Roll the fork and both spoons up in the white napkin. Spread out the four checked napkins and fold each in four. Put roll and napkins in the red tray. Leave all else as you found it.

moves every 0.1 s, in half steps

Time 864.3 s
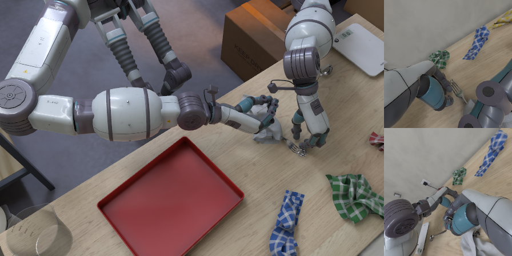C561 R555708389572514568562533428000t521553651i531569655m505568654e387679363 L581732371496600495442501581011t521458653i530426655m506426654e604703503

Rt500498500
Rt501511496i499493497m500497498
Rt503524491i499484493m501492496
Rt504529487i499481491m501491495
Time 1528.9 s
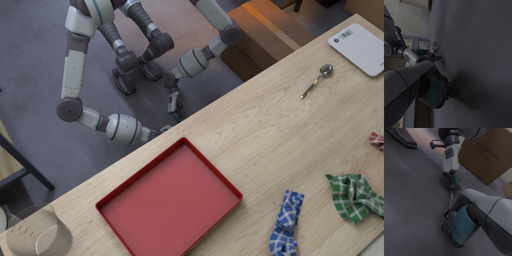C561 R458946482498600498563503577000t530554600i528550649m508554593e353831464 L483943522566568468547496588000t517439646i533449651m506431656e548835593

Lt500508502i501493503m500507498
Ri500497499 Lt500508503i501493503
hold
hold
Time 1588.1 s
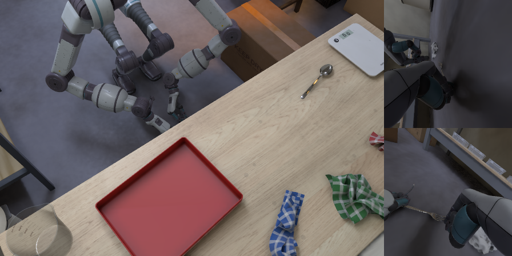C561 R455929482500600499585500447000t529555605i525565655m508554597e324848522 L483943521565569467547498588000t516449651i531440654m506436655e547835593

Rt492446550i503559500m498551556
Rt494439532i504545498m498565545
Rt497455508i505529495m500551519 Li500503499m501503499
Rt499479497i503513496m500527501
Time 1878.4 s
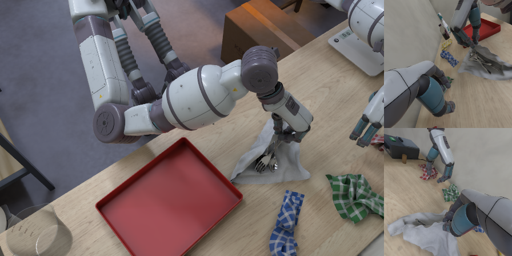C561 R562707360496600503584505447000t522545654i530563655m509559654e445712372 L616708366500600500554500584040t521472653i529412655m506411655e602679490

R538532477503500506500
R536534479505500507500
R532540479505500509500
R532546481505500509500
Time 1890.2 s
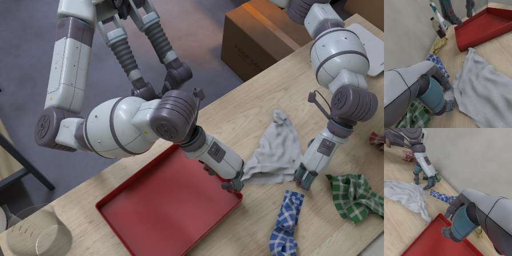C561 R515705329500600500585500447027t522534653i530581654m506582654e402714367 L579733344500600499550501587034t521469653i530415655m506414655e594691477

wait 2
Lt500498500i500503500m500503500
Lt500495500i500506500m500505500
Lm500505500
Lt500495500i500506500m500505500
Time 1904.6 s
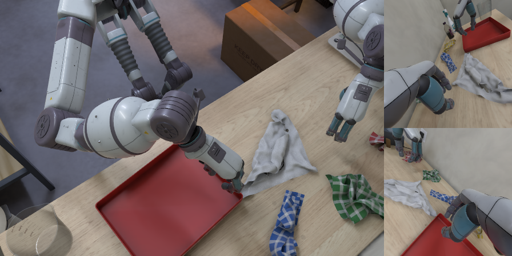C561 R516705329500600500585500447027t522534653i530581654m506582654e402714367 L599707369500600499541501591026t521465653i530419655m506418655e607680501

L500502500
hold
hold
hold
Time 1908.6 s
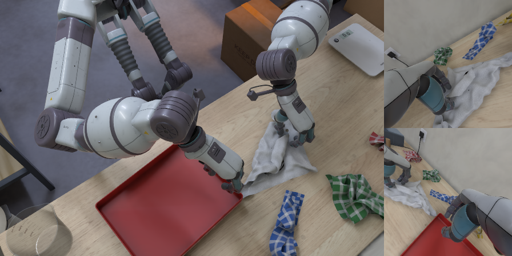C561 R515706328500600500585500447027t522534653i530581654m506582654e402714367 L571730372501600500426500567030t521467653i530417655m506417655e604681494

Lt500498500i500502500m500502500
Lt500495500i500505500m500505500
Li500505500m500505500
Lt500496500i500506500m500505500
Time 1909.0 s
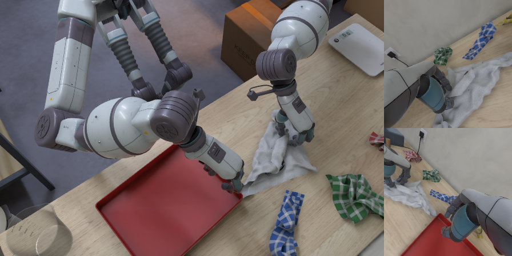C561 R515706328500600500585500447027t522534653i530581654m506582654e402714367 L571730372501600500426500567021t521463653i530422655m506422655e604681494

Lt500496500i500506500m500505500
Li500506500m500505500
Lt500496500i500506500m500505500
Lt500496500i500506500m500506500
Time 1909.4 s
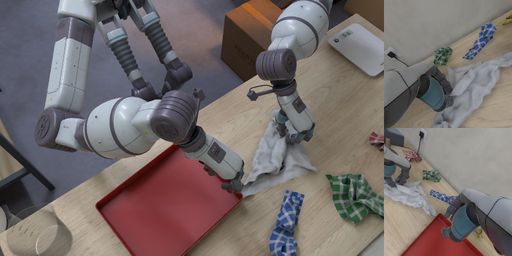C561 R515706328500600500585500447027t522534653i530581654m506582654e402714367 L571730372501600500426500567010t521459653i530429655m506428655e604681494

Lt500496500i500506500m500506500
Lt500496500i500506500m500506500
Lt500496500i500507499m500506499
Lt500496500i500506499m500506500
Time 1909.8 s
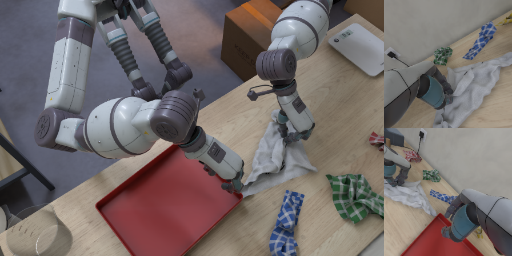C561 R515706328500600500585500447027t522534653i530581654m506582654e402714367 L571730372501600500426500567000t521454653i530436655m506436654e604681494

Lt500495500m500505500
Lt500494500
Lt500493500
Lt501491497i499508497m500503498
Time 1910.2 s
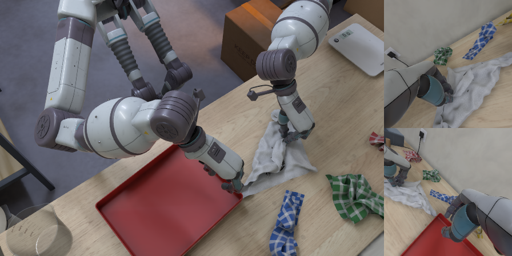C561 R515706328500600500585500447027t522534653i530581654m506582654e402714367 L571730372501600500426500567000t521452655i531435656m506439655e604681494

Lt502478492i498517494m501507496
Lt504467485i498524489m501511494
Lt505463483i498526488m501511494
hold
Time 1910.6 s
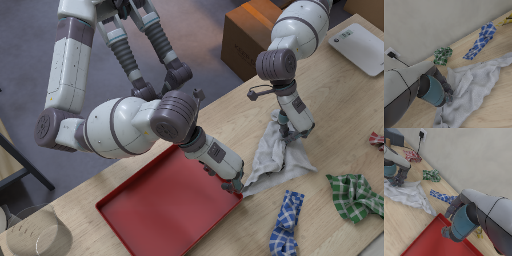C561 R515706328500600500585500447027t522534653i530581654m506582654e402714367 L571730372501600500426500567000t520451654i530437655m504442653e604681494

hold
hold
hold
L498488502e500486500
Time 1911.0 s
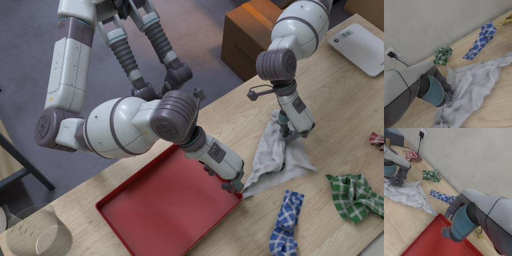C561 R516706328500600500585500447027t522534653i530581654m506582654e402714367 L571730372501600500426500567000t520451653i531437655m504443653e604681494

L494474501
L490462503
L487460505
L487458505
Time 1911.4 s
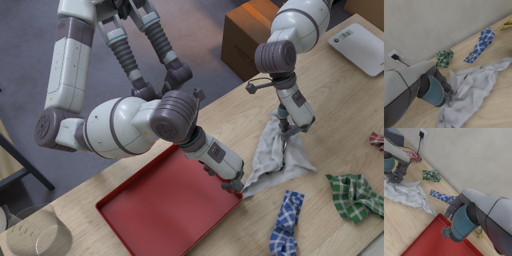C561 R515706328500600500585500447027t522534653i530581654m506582654e402714367 L569722373501600500426501567000t520451653i531437655m504443653e604677494

L485458505
L481462506500506500500e500478502
L479466508500510500500e501478506
L479468510500514500500e501482506
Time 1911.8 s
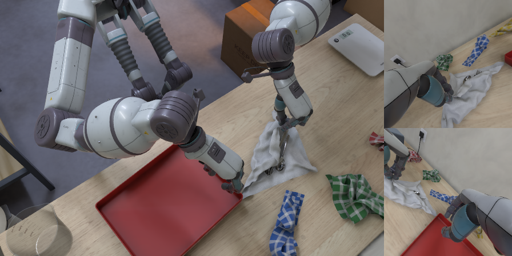C561 R515706328500600500585500447027t522534653i530581654m506582654e402714367 L565714375501600499429501571000t520451653i531437655m504443653e604673494

L477468510500518500500e505486513
L475472510502520500500
L473472511500522500500
L471474513500522502500
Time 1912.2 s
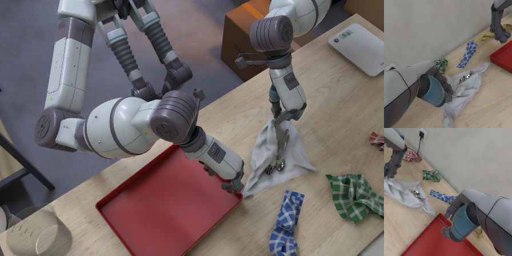C561 R515706328500600500585500447027t522534653i530581654m506582654e402714367 L560709377501600500439501579000t520450653i531437655m504443653e605670496

L468476517500522502500
L468480521500522500500
L466482523500522500500t506466484
L470484519500520500500
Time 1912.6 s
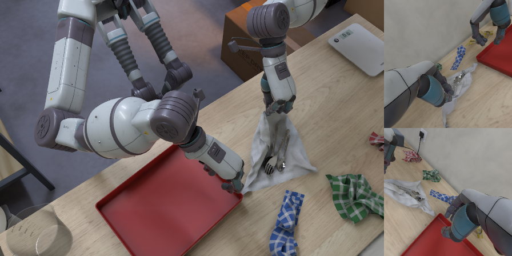C561 R516706328500600500585500447027t522534653i530581654m506582654e402714367 L553704381501600499453501588000t519450653i531438655m504442653e606669499

L476488516502516502500e503492510
L487494509502510502500
L496498504
hold
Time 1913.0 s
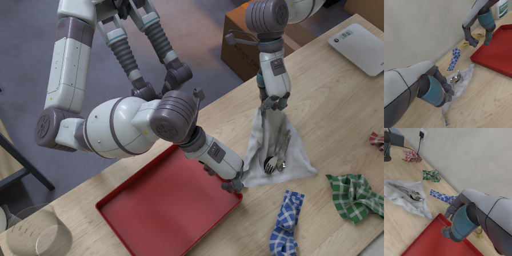C561 R515706328500600500585500447027t522534653i530581654m506582654e402714367 L550703383501600500460500592000t519449653i531438655m504442653e606668501

hold
hold
hold
hold
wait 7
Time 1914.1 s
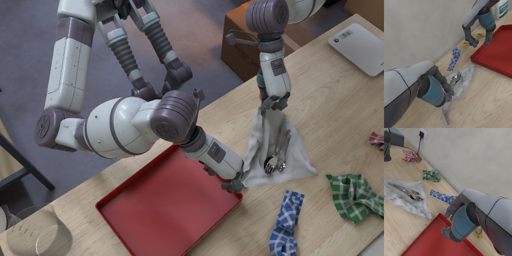C561 R515706328500600500585500447027t522534653i530581654m506582654e402714367 L550703383500600500460500592000t519449653i531438655m504442653e606669501

hold
hold
hold
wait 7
L491510509
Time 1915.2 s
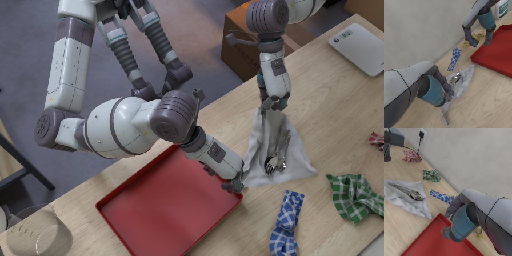C561 R515706328500600500585500447027t522534653i530581654m506582654e402714367 L550703383500600500460500592000t519449653i531438655m504442653e606669501

L482520518500502500500
L475530528500504500500
L475534530500506500500
L477536528500506500500
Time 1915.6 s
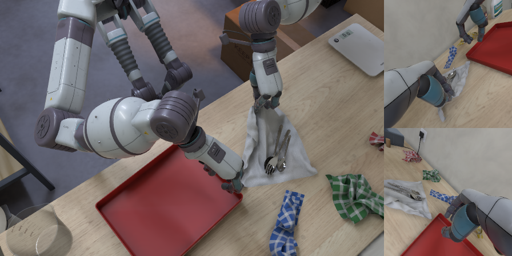C561 R515706328500600500585500447027t522534653i530581654m506582654e402714367 L546707387501600500462500592000t519449653i531438655m504442653e608672503

L479538526500506500500e506512517
L482538524500506500500
L484540523502506500500
L486542521502506502500
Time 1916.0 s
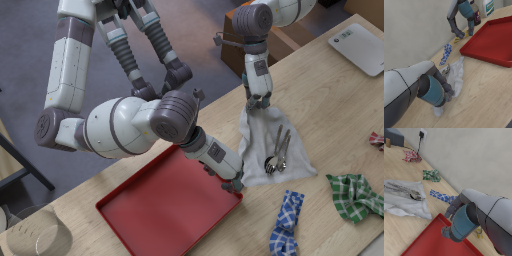C561 R515706329500600500585500447027t522534653i530581654m506582654e402714367 L542716393501600500466501594000t519449653i531438655m504442653e609675506

L488544519500506502500
L488548519500506500500
L488550519500506500500e505522515
L491546515500506500500
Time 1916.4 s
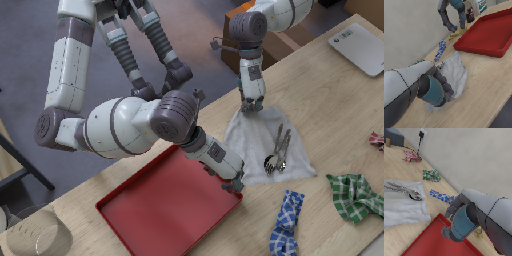C561 R516706328500600500585500447027t522534653i530581654m506582654e402714367 L539726397500600500470500596000t519449653i531438655m504442653e610681509

L495534512500506500500
L497520506
L500506502
hold
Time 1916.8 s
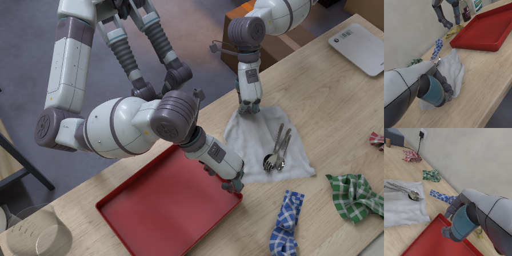C561 R516706328500600500585500447027t522534653i530581654m506582654e402714367 L539731399500600500473500596000t519449653i531438655m504442654e610683510

hold
L500500500
hold
Lt506473488i497519491m503505496
Lt504492496i498501498m501494499
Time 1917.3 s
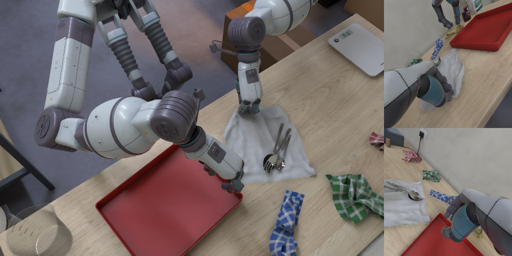C561 R516706328500600500585500447027t522534653i530581654m506582654e402714367 L539731399500600500473500596000t520449653i532438655m505440654e610683511

Lt502512500i499484500m501484501
Lt502519501i498485499m501482501
Lt502522501i498480499m501481500
Lt500511501i499489500m500489500
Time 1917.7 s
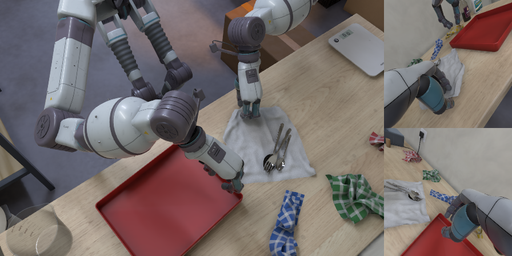C561 R515706328500600500585500447027t522534653i530581654m506582654e402714367 L539731399500600500473500596029t521468653i530418654m506419654e610683511

Lt500503500i500495500
Li500501501m500500501
Lt500498500
Lt500499500
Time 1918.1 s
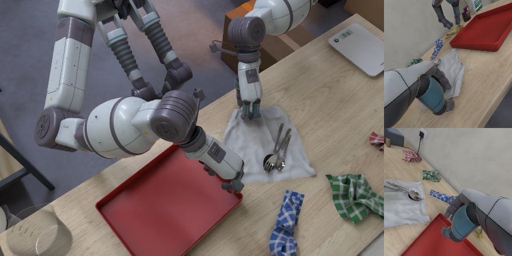C561 R515706328500600500585500447027t522534653i530581654m506582654e402714367 L539731399500600500473500596030t521468653i529417655m506417655e610683511

hold
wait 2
Ri500501500
Rt499494501i499509502m500494497
Rt499479503i497524503m501480481
